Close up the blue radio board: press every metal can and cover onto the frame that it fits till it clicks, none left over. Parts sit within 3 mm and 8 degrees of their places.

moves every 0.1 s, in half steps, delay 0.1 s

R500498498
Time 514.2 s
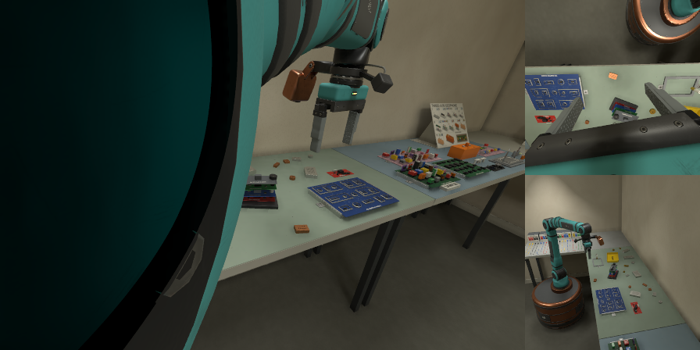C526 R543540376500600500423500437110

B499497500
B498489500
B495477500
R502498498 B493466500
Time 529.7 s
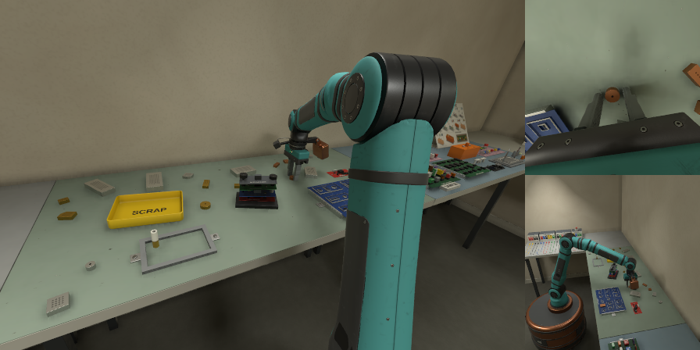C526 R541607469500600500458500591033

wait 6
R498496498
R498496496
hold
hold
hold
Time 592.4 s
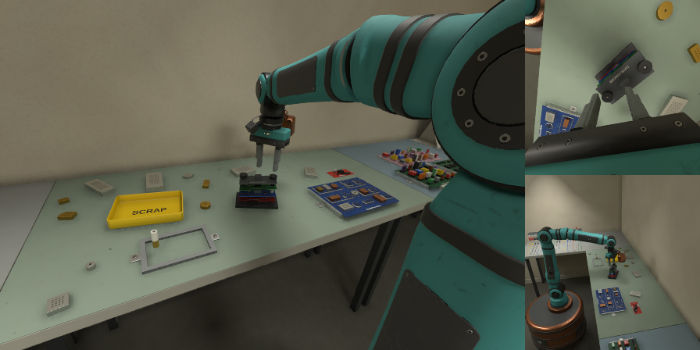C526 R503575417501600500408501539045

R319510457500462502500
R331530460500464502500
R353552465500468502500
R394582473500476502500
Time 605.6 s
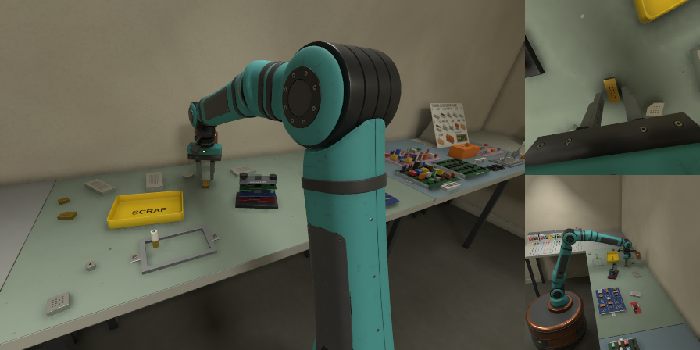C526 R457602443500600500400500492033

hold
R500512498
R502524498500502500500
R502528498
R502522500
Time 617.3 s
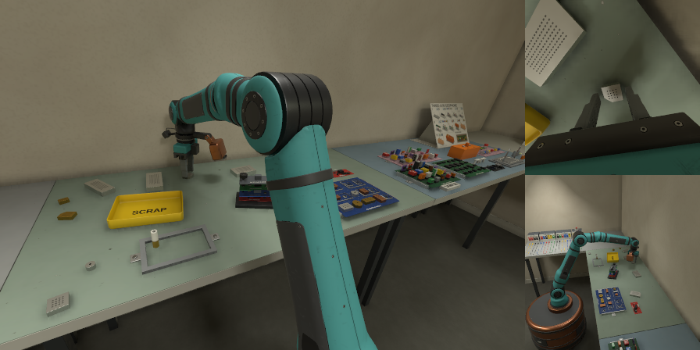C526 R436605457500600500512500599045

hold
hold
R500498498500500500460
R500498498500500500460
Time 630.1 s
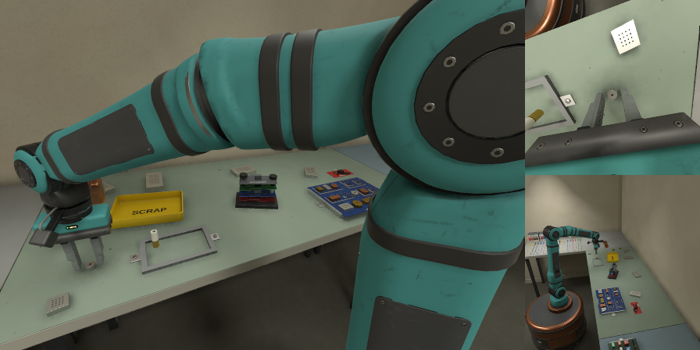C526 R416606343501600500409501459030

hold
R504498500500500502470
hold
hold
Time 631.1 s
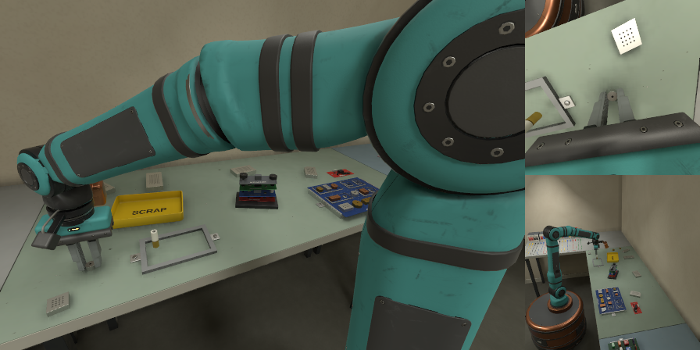C526 R416606343500600500409500459017

R508426503
R531406515
R557398530
R597412550500498500500
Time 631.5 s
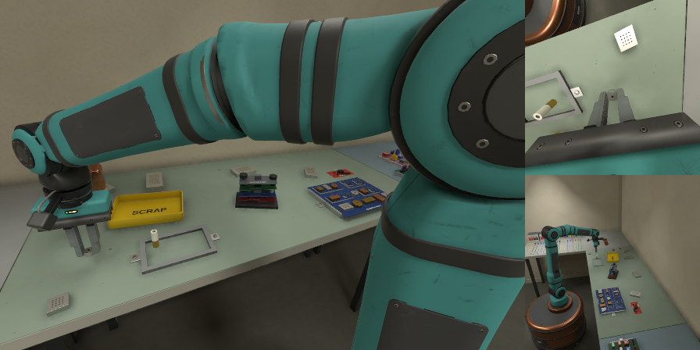C526 R418595344500600500409500459017

R628434568
R651462578
R660482585500498498500
R664494587
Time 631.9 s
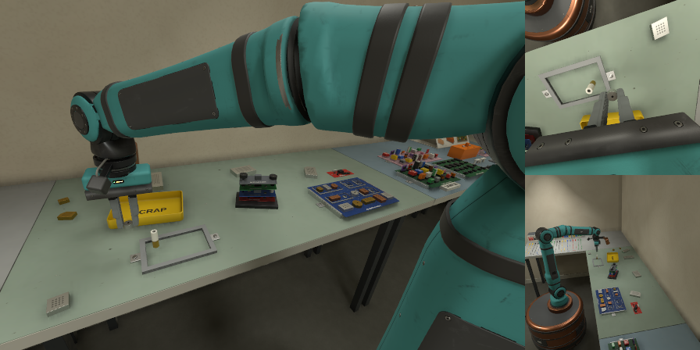C526 R438585355499600499409499458017

R666498588
R666498586502498498500
R666500586
R664500585
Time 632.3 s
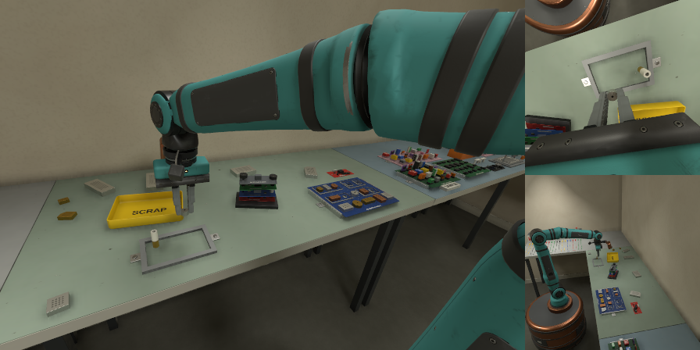C526 R467585370499600499410499457017

R664500587502498498500
R664500587
R666500588
R666500588
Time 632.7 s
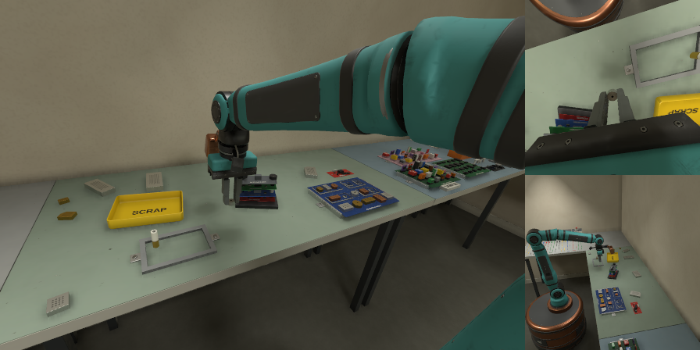C526 R493585384499600499410499457017

R666500588500498498500
R666500588
R666500588
R666500586502498496500
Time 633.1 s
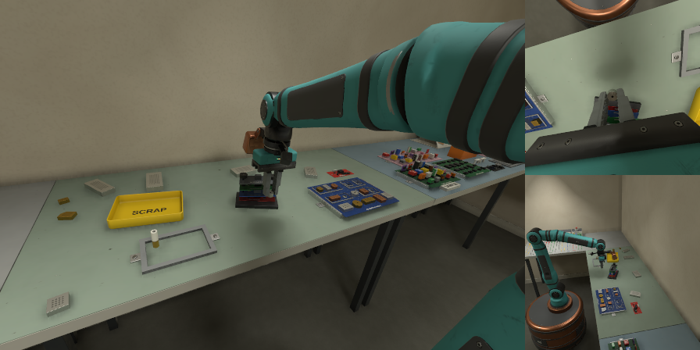C526 R516585397499600499410498456017

R666500588
R666498588
R666500588500498498500
R666500588
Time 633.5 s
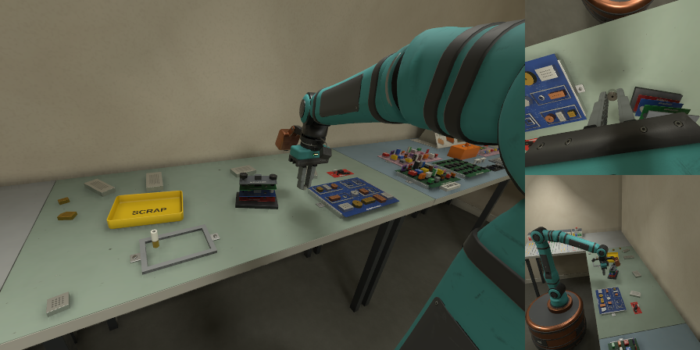C526 R543585411499600500410499456017

R666504586500498498500
R662516585
R654530580
R624554565500498498500
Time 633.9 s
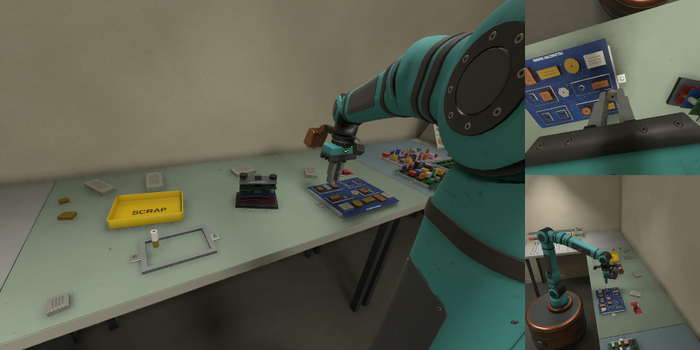C526 R572586426499600500411499455017

R592568546
R554562526
R525546513
R510524503
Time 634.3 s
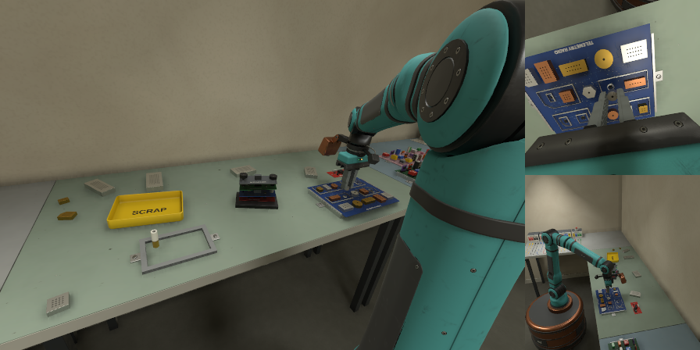C526 R583596432499600499411499454017

R502510500
hold
hold
hold
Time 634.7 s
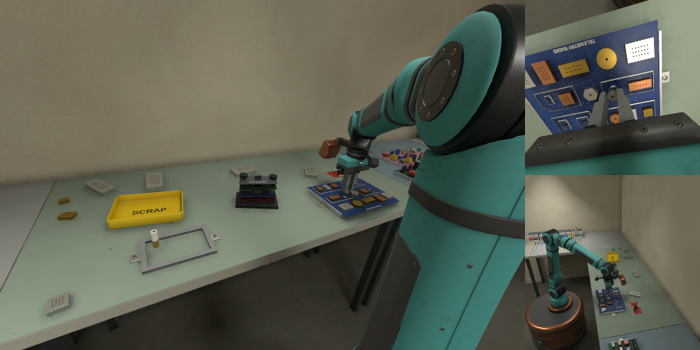C526 R584598432500600499411500454017

hold
hold
hold
R496498496
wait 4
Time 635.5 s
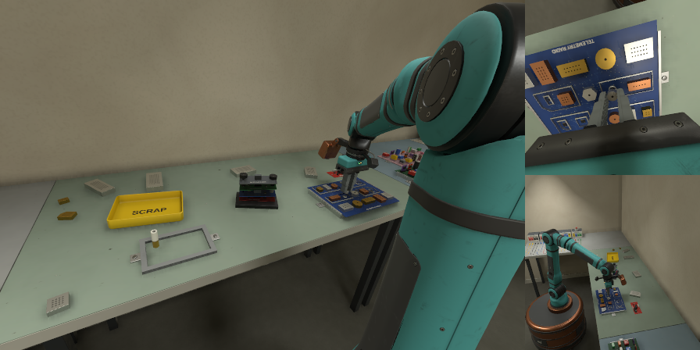C526 R583598432500600499411500454017

R500504496
R500512496
R500516496
R500518496
R500516498
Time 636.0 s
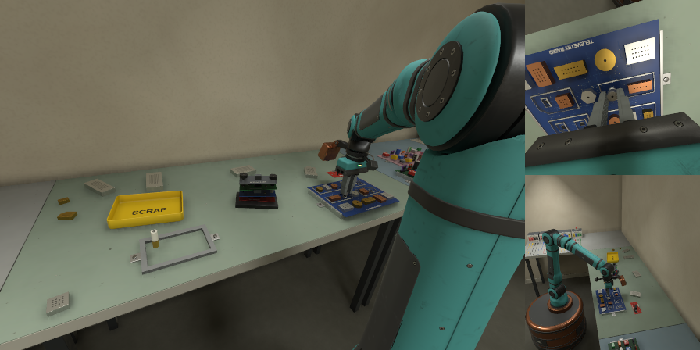C526 R583600432500600499411499454017

R498514498
hold
hold
hold
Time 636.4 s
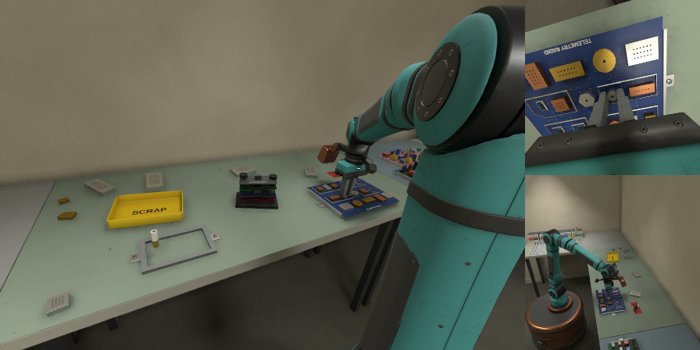C526 R583602432500600499411500454017

R500498498502500500510
R500494498502500500506
R500484496
R500474496500500500500
R500476496
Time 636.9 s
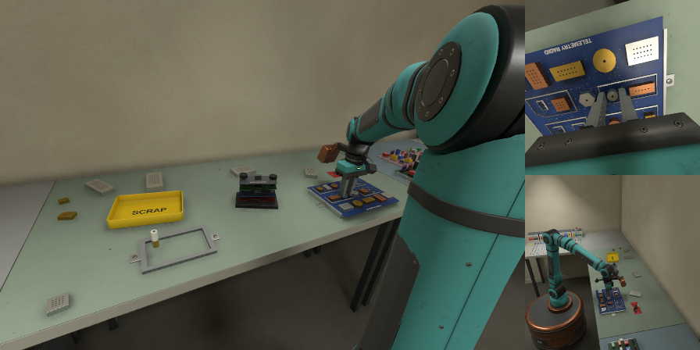C526 R583602432500600500411500454023

R500484498500500500477
R500496498
R500502498
R500508498
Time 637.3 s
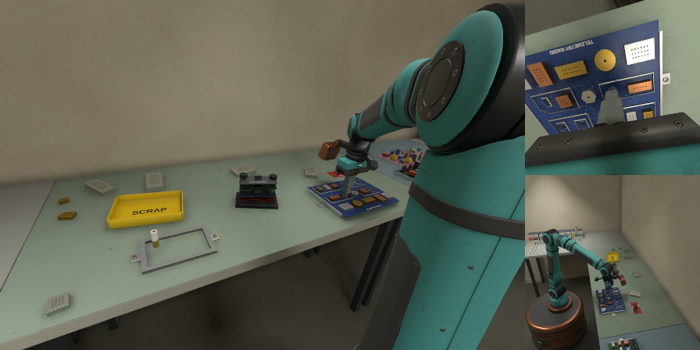C526 R583599432500600500411500454000

R498514498
R498520498
R498524498
R500524498
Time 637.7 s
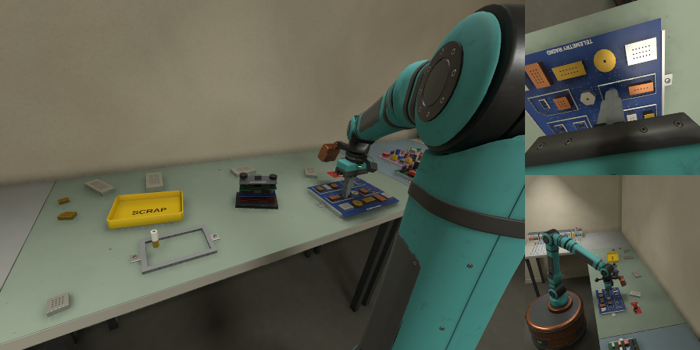C526 R583601432500600500411500454000

R500524498
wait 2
R498516498
R498504496
R491476491
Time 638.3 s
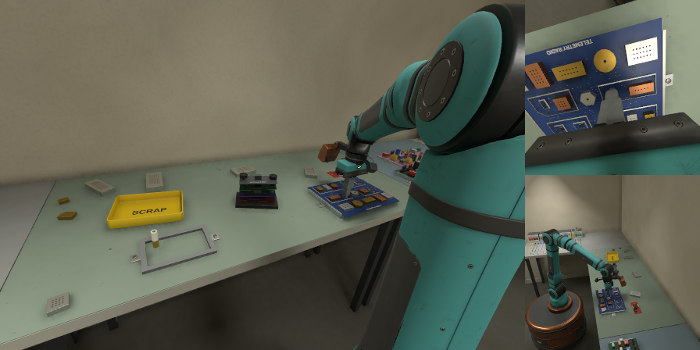C526 R583601432500600500411500454000

R476446483500500500540
R442416460500498500540
R410406436500498500537
R380424415500496500500
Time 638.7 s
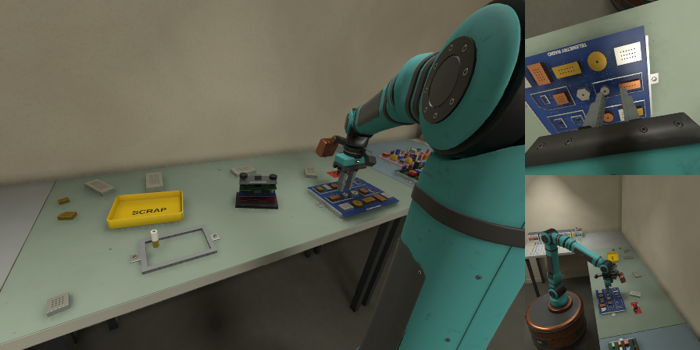C526 R578594429500600500411500454038

R361452403
R350476398500496500500
R346490393500496502500
R346496393500496502500
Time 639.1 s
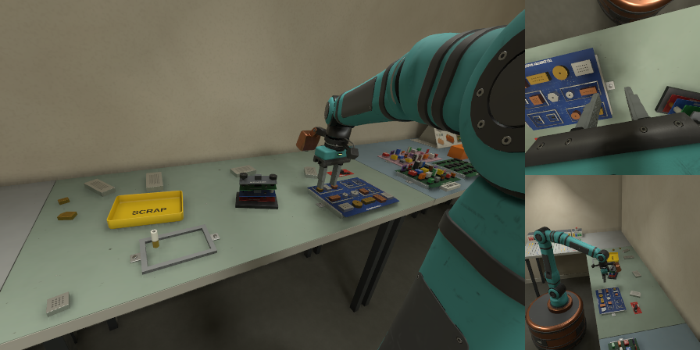C526 R553586412501600500413501452043

R346496393500496502500
R346498393
R344498393500496502500
R344500391
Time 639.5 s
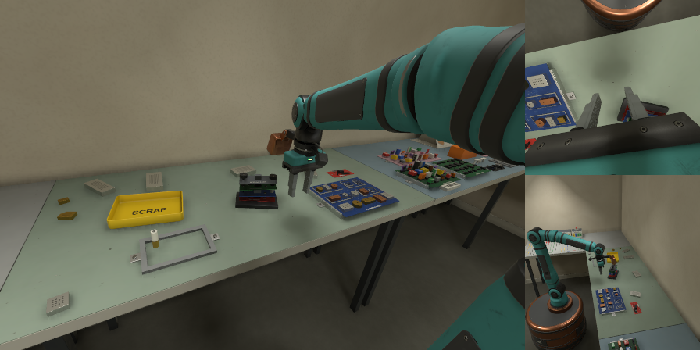C526 R528586396501600500413501450043

R344498393500496502500
R346500393
R346498393500496502500
R346500393498496502500
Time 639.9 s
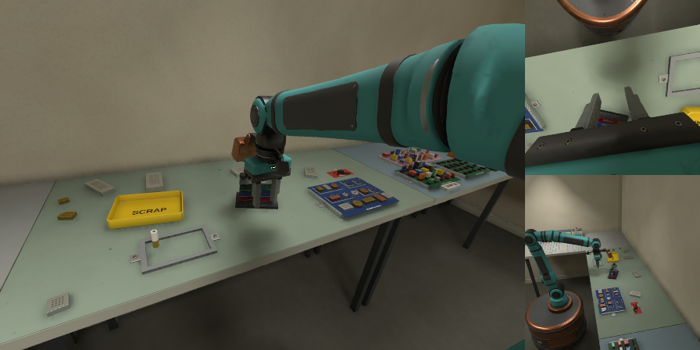C526 R506585381501600501414501448043

R344498393
R344498393498496504500
R344498393
R346500393500496502500
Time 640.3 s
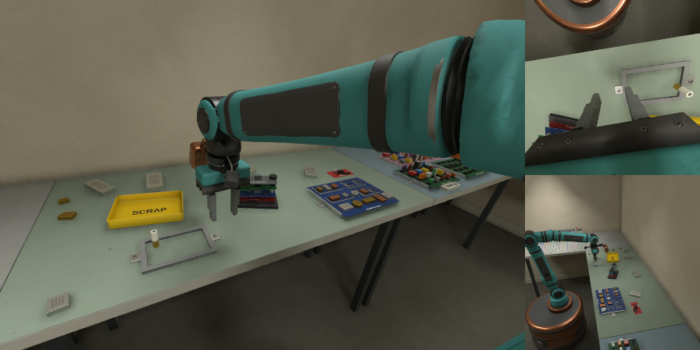C526 R481585364501600500416501446043

R344500393500496502500
R344500393498496502500
R344498393498496502500
R344502393
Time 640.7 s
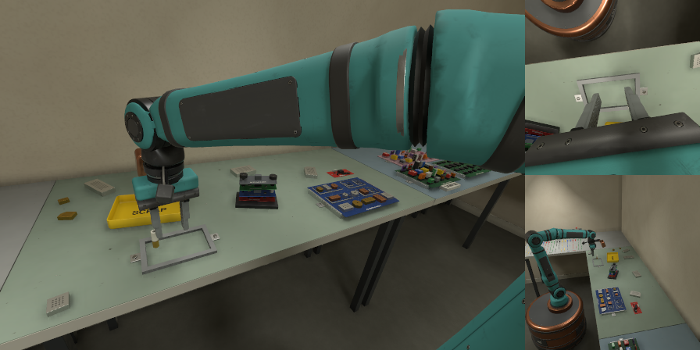C526 R456585348501600501417501445043

R342506393498496502500
R344526393
R352548398498496502500
R374572414
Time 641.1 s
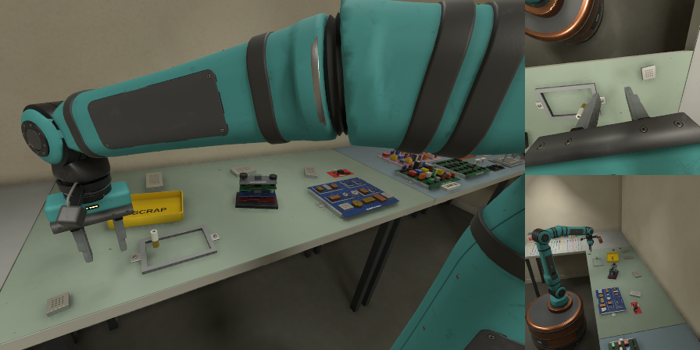C526 R428589329501600500418501443043

R404584434
R442570458
R470548479
R489526493
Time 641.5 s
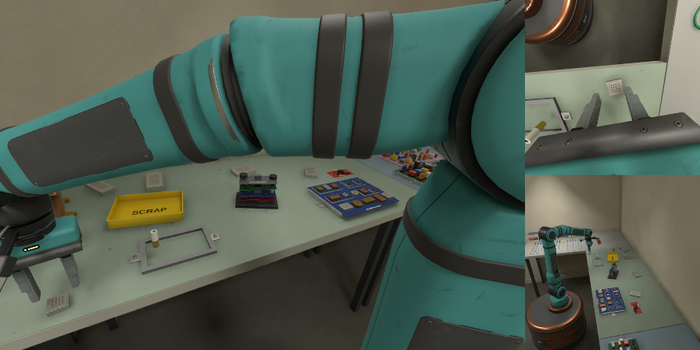C526 R416599321501600500418501442043

R498512498500500502500
R500504498
hold
hold
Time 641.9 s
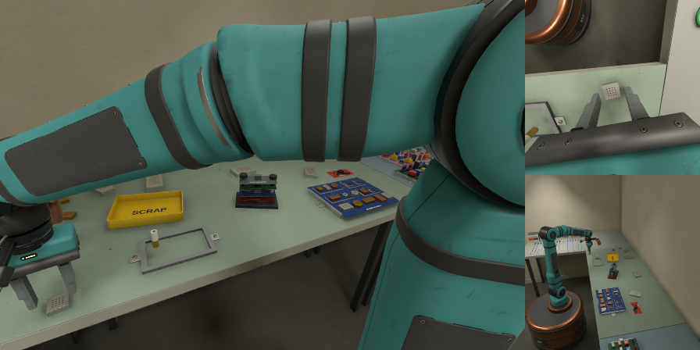C526 R415602321500600500418500442043

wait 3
R504498502
hold
hold
R504496500
hold
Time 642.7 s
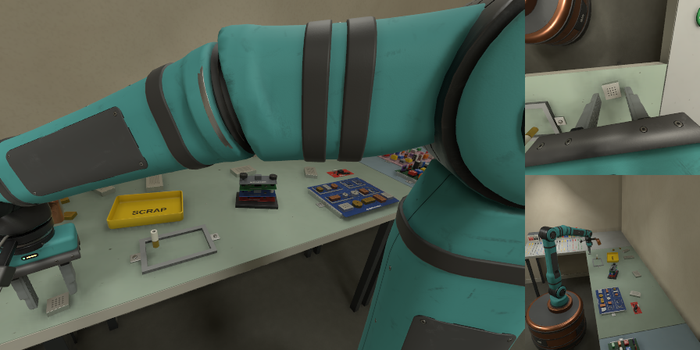C526 R416602321500600500418500442043

hold
R504510500500498500500
R504522500
R504528500
R502522500
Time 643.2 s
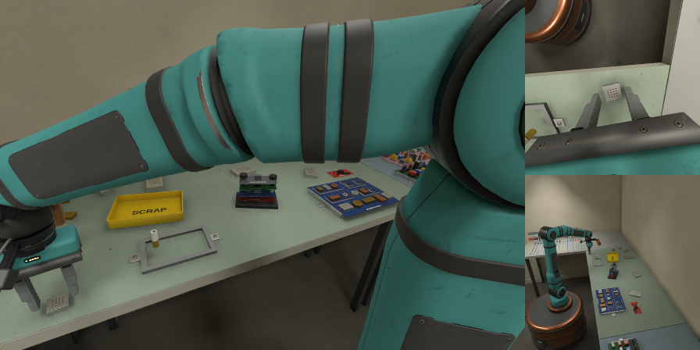C526 R416605321500600500419500441043

R502512500
hold
hold
R504498500500500500460
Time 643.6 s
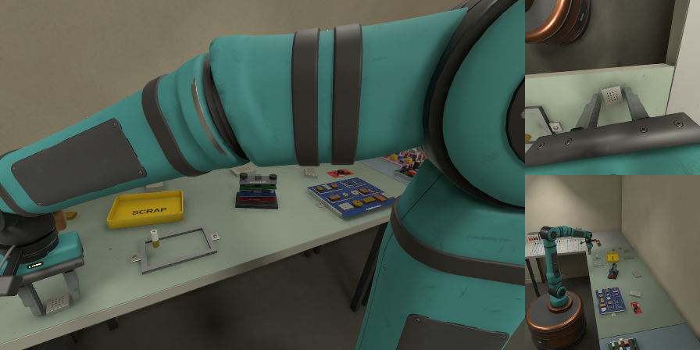C526 R416607321500600500419500441043

R502498500500500500460
R502498500500500500463
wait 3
R502490500
R504480500
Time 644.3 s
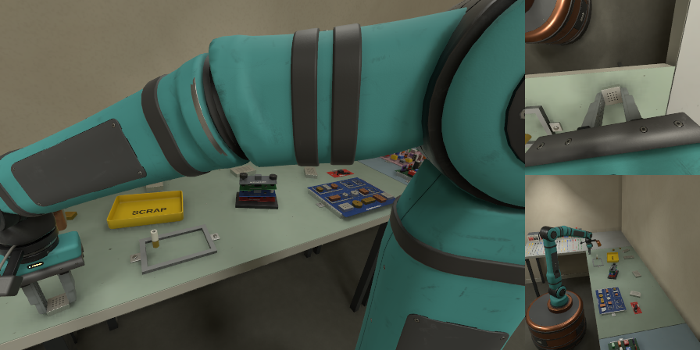C526 R416607321500600500419500441030

R512452505
R524426517
R554400540
R586388565500502500500
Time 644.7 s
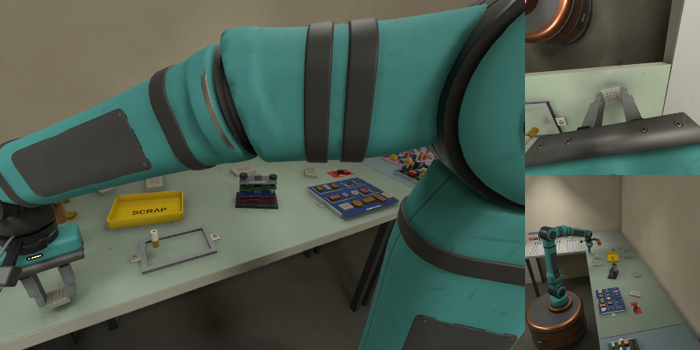C526 R418599322500600500419500441030

R616392586
R634406600500504500500
R642436607
R645462610502504500500
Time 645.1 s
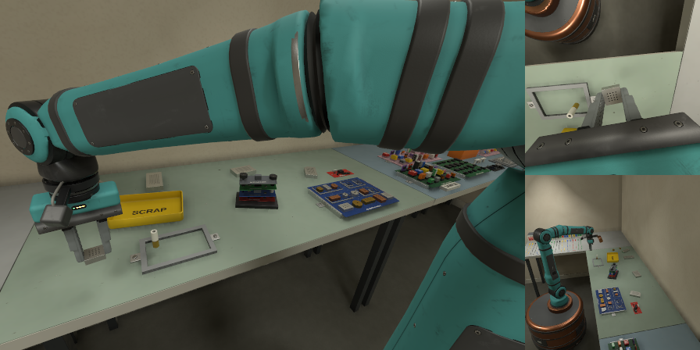C526 R433584334500600499418499442030

R647482610502504498500
R649494610
R649498610502504498500
R649500610
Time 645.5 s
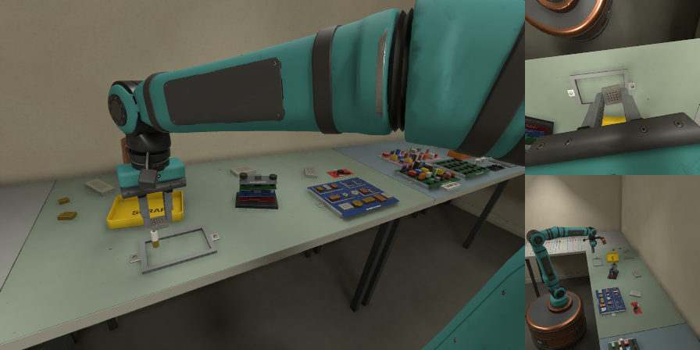C526 R459580354499600499417499444030

R649500610502504498500
R647500612
R649500612
R649500612502502498500
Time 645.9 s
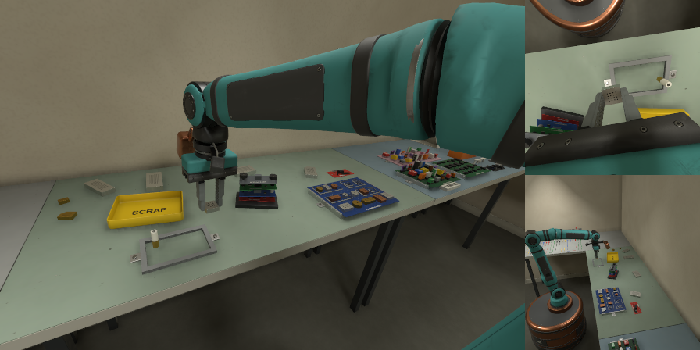C526 R479580369499600499416499446030

R649500610502504498500
R649500610
R649500610502504496500
R649500612
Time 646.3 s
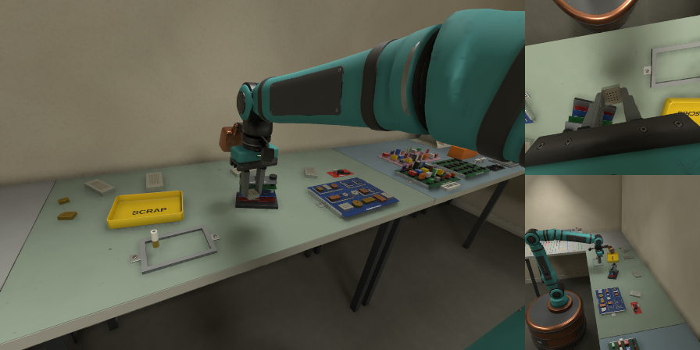C526 R503580387499600499415498447030

R649500612500504496500
R649500612
R649500612500504498500
R649500610
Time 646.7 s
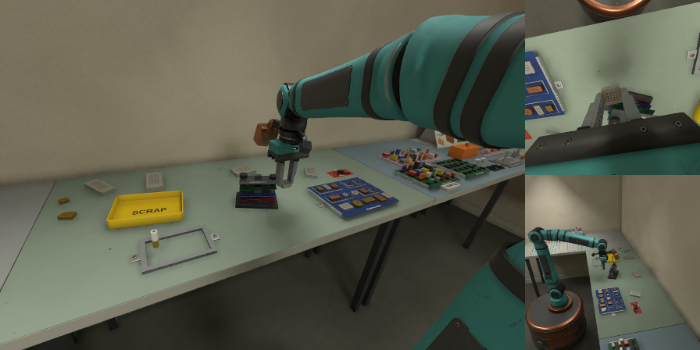C526 R526580405499600499414499449030

R649500610
R649500612502502498500
R647500612502504498500
R647502612
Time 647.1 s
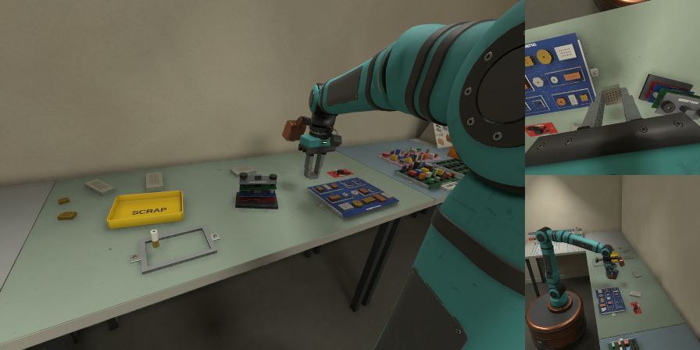C526 R550579423499600499413499450030

R647504610500504498500
R647512610
R644534607500504498500
R636560603
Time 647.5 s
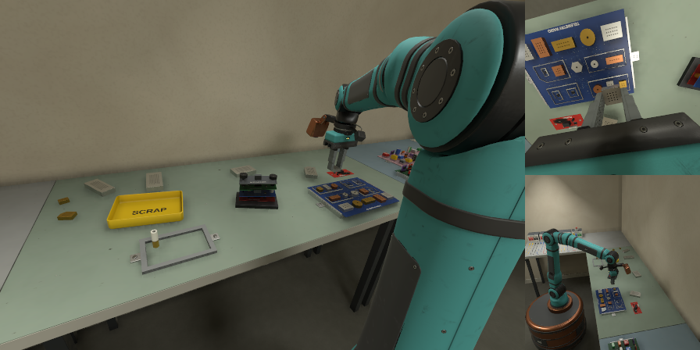C526 R573580441499600500412499452030

R610582584
R580590561
R547574533
R523550514
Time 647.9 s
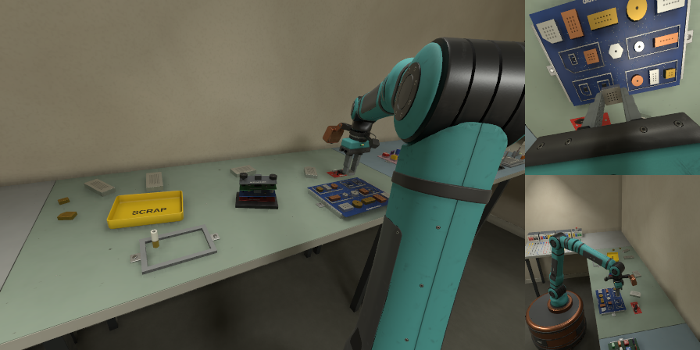C526 R593593456499600499412499453030

R508526505
hold
hold
hold
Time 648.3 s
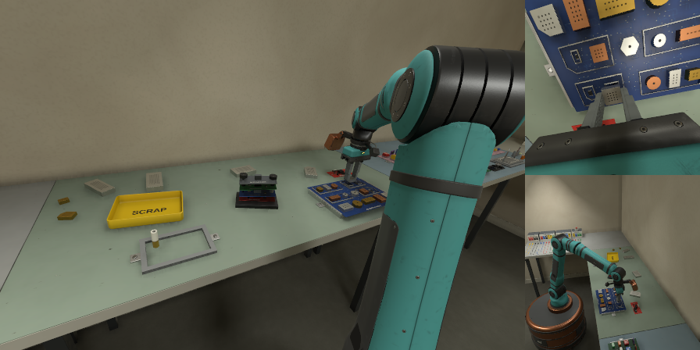C526 R595598457500600500412500453030

hold
hold
hold
R498496496
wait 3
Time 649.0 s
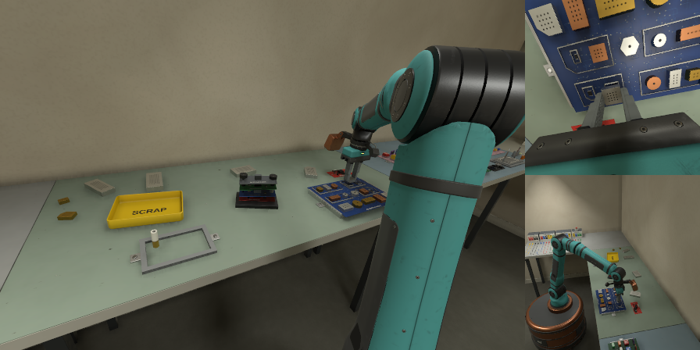C526 R595598457500600500412500453030

hold
R498504496500502500500
R500510496
R500516496
R500516496
R500516498
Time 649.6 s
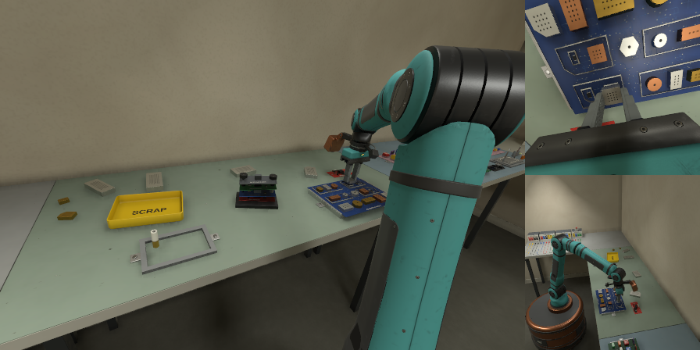C526 R595600457500600499411500454030

R500518498
R500522498
R498526496
R498522496
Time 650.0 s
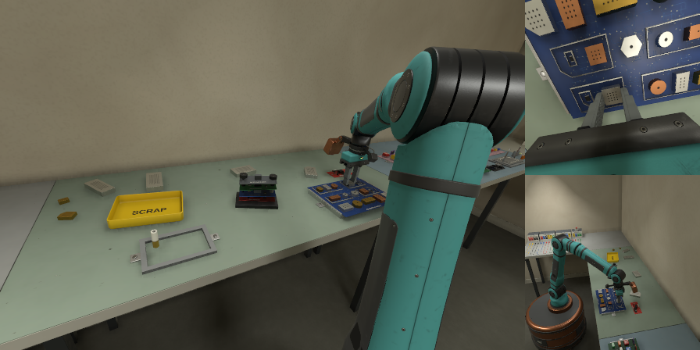C526 R595603457500600500411500454030

hold
R498510496
R498502496
R498500496
hold
R498498496
hold
hold
R500496498500500500500
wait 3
R500496498500500500510
R498496498500500500506
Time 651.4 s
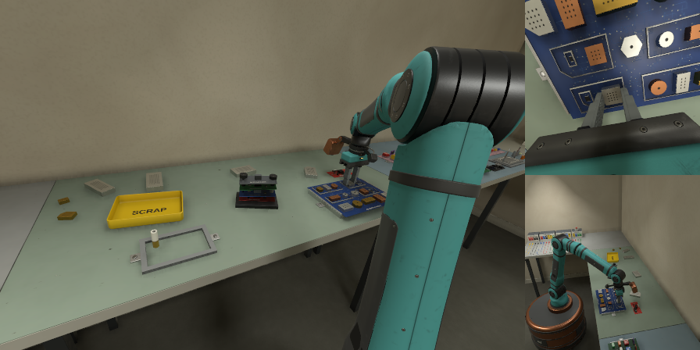C526 R595603457500600500411500454030

hold
hold
R500496496
R500490496
R496474496
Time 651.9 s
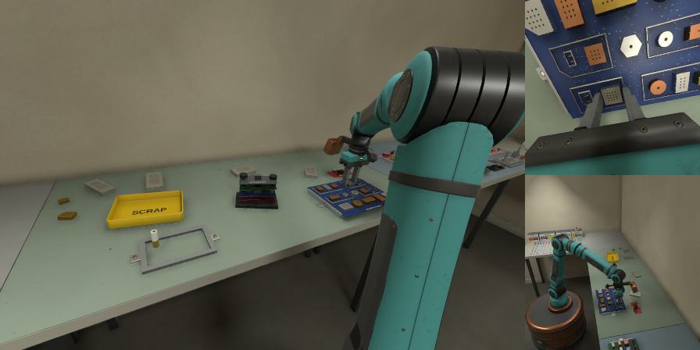C526 R595603457500600500411500454036

R487446493
R463418486500502500511
R424394472500504500500
R386386460500506500500
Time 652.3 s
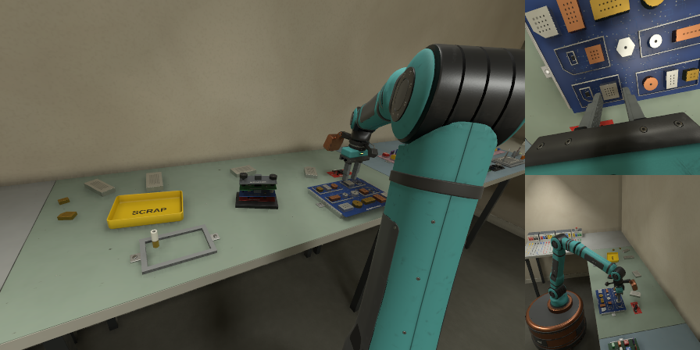C526 R592594456500600500411500455047

R355394449500506500500
R335414443500506500500
R327442440500506502500
R324468437500508502500
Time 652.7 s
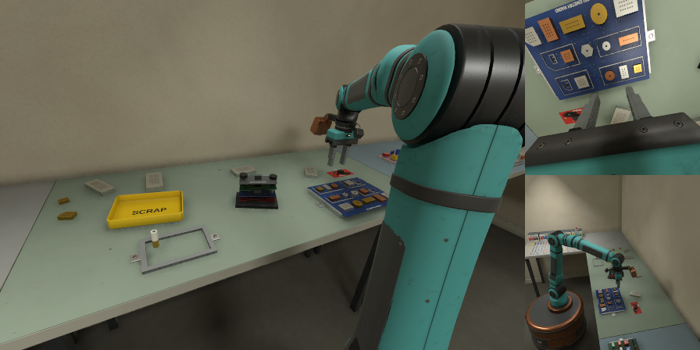C526 R572579449501600500410501457047

R324486437500508502500
R322494437500508502500
R322498437500508502500
R322498437500508502500
